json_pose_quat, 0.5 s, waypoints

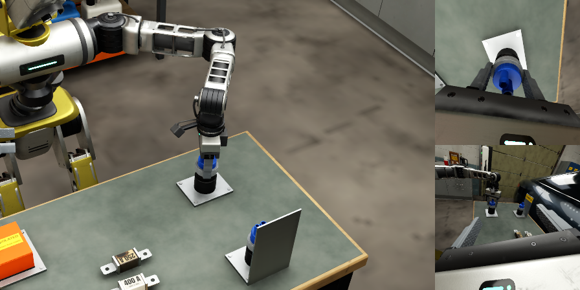R 402 -190 304, 33 94 -7, 87 -27 42, 110. L 469 283 85, 0 0 -100, -88 47 0, 58. Base. Camera 1586 -510 1349, -61 45 -66, 53 84 8
{"right": {"position": [0.402, -0.190, 0.304], "rotation": [0.266, -0.490, -0.543, -0.628], "gripper": 0.110}, "left": {"position": [0.469, 0.283, 0.085], "rotation": [0.001, 0.513, -0.858, -0.001], "gripper": 0.058}, "base": [0.000, 0.000, 0.000]}

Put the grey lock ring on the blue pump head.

{"right": {"position": [0.403, -0.189, 0.304], "rotation": [0.267, -0.490, -0.543, -0.628]}, "left": {"position": [0.471, 0.285, 0.082], "rotation": [-0.001, 0.029, -1.000, -0.001], "gripper": 0.048}}
